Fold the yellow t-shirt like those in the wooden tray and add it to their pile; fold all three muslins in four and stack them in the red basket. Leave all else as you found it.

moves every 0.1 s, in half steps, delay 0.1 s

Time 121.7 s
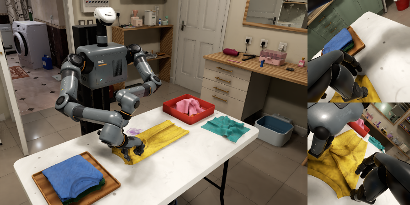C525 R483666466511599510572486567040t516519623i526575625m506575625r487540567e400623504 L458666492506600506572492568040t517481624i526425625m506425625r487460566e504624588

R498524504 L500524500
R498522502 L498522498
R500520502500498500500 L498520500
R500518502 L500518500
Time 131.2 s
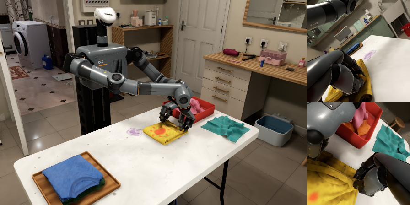C525 R548669531475595482577531556000t518541622i524557624m506556624r486543557e456606538 L523669557468590470566543562001t517460621i525441625m506443624r486457556e518645663

R502498502502502496500t500498500i500500499m500501500r500498506 L504498504502500498500t500501500i500502499m500500499r500501505
R504498504t499492501i500504500m500505501r500499507 L504498504502500498500t499508502i500498500m500496501r500500507
Rr500499506 L502496502502500496500t499508502r500500507
R504498504502500498500t499489502i501507501m500507501r500499505 L502498502502500496500t500510501i501494500m500494501r500501505
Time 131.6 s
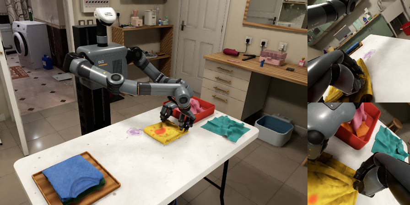C525 R549668532477596483578528556003t517538622i524558624m506558624r487541562e455606537 L524668558470591472566541562005t517463622i525441624m506441624r487458561e519644663

R504498504t500495501i500503501m500503500 L504498504504500498500t500505501i500497500m500497500r500502504
R504498504502502498500t500495500i500505500m500505500 L504498504504500498500t500505500i500495500m500495500r500501502
R506498504502502496500 L504498504502500496500t500502500m500497500
R508498508502502494500 L506500506504500494500i500498500
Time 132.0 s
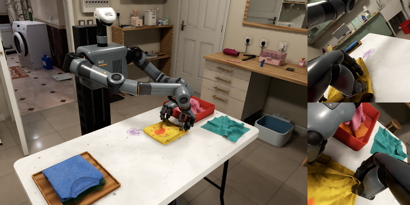C525 R550668533478596485579527556018t517530624i525564625m506564625r487540566e455606537 L525668559472592474567538563019t517471624i525436625m506436625r487460567e519643663

R510498510504504494500 L510500508506500492500
R512500512504504494500 L510498510508500492500
R516500514504504494500 L512498512508500492500
R518500516504504492500 L514500514508500492500
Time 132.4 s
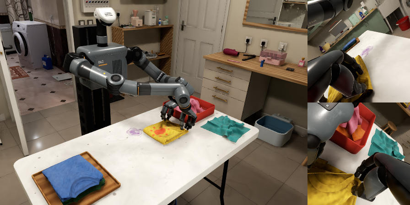C525 R552668535482598488581522554022t517528623i525566624m506566625r487540567e455607537 L526668561476595478569532565022t517472624i525434625m506434625r487460567e521641664

R518498516504504492500e502496502 L514500514508500492500
R516500514504506492500e502496498 L512498512508500492500
R514498512504506492500t500499500e500498496 L510498510508500490500
R510494512506502492500e496502492 L508492508508500490500
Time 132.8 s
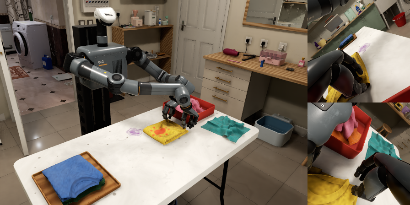C525 R556668539487599491584516552022t517528623i525566624m506566625r487540567e456606538 L530668564482597483571524566022t517472624i525434625m506434625r487460567e523638665

R510484510506500492500i500501500m500501500e494500488 L506484508506500492500t500501500i500499500m500499500
R508474506504500492500 L506474508506500494500
R504464504504500492500t500498500i500502500m500502500 L504466508506500494500t500502500i500498500m500498500
R498458500506500492500i500502500 L500456506506496494500t500502500i500498500
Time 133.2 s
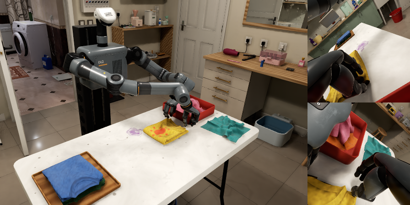C525 R558665541492600495585509552024t517527623i525567624m506567625r487540567e454606535 L531665566488599489572517568023t517473624i525433625m506433625r487460567e525636666

R492452496506500492500t500497500i500503500m500503500 L498450506506490494500t500503500i500498500m500498500
R486444492506500492500 L496442504506488496500i500498500m500498500
R482442490504500492500 L496442504504490496500
R488462492 L496462502502494498500
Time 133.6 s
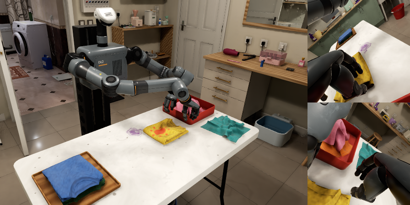C525 R557654540498600499586502552029t516524623i526570624m506570625r487540567e450606527 L531654567493599492568511572028t517476624i526431625m506431625r487460567e527632667

hold
hold
hold
L500500500
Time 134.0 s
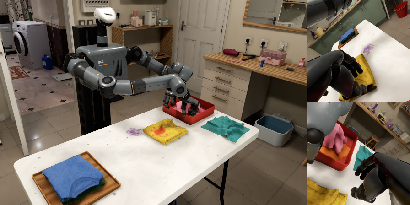C525 R556650539500600500586500552030t516524623i526570625m506570625r487540567e447605524 L531649567494600493566509574030t517476624i526430625m506430625r487460567e528630667

hold
R480500490502498498500t500498500i500502500m500502500
R446500473506494492500
R421500459508492490500t500496500i500504500m500503500e413532429
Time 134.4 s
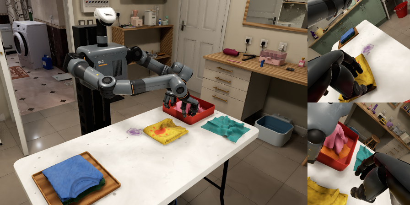C525 R555649539501600500585499552031t516524623i526570625m506571625r487540567e446606523 L531650568494600493566509574030t517476624i526430625m506430625r487460567e528630667

R415500457510490490500e409528437
R421500461510490490500t500496500i500504500m500504499
R429502465508490490500
R435500467508490488500t500496500i500503500m500504500
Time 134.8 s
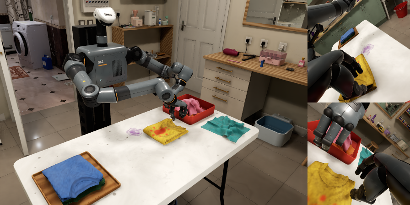C525 R538649530509599506581489557038t516520623i526575625m506574625r487540567e427613509 L531650567494600493567509574030t517476624i526430625m506430625r487460567e528630667

R438500471510490488500
R442504473510492490500t501497500i500502500m500502500
R446508475508494494500
R452514479506494494500i500502500m500501500
